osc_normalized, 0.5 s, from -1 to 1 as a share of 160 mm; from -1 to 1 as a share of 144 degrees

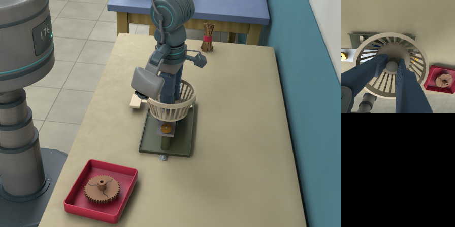R 572 -270 116, 0 0 -100, -23 -97 0, 25. Camera 656 -1173 771, -7 80 -60, 99 12 5

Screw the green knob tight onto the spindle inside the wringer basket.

[-0.003, -0.001, 0.000, -0.002, 0.000, 0.000, 0.14]
